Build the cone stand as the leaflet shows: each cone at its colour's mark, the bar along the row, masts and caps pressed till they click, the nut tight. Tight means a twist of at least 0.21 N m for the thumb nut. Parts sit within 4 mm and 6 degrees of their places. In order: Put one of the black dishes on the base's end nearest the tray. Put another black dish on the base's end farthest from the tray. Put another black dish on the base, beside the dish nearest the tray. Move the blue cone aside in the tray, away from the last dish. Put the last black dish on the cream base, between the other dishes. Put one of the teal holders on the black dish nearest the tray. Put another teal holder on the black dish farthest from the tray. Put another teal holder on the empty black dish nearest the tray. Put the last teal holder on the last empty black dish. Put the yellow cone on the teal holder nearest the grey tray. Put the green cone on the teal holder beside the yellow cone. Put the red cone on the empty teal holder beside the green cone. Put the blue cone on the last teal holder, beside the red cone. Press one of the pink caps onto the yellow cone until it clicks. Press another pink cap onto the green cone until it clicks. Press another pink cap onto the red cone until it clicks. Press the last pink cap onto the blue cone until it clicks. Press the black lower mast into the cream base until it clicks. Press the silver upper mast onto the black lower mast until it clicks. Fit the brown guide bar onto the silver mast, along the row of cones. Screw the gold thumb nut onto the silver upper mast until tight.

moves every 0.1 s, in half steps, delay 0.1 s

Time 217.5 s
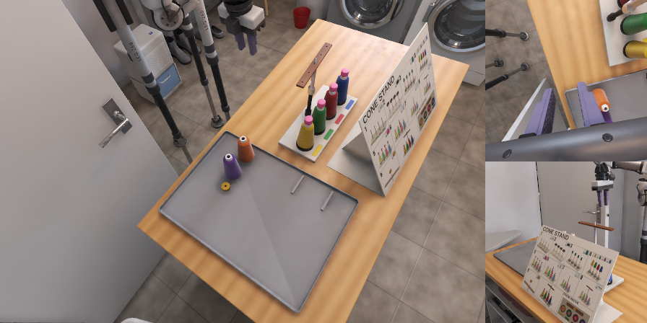C560 R490633415506600507577500437030e501596498

R492510475
R483518452498500501500
R475526430497500503503
R470534413
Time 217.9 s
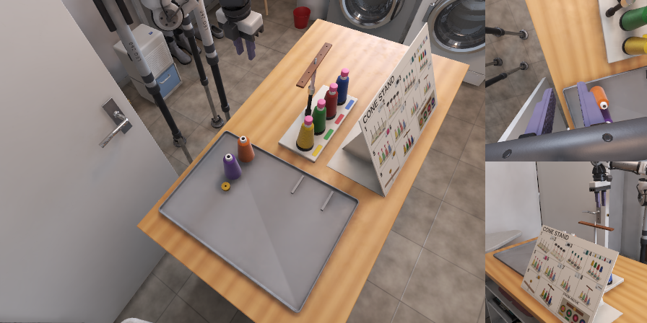C560 R488635410505600506577500437030e502596493

R467540407497502503505
R468542405e506514407
R468544405497500503500e503518407
R468548405497500503500e500522409
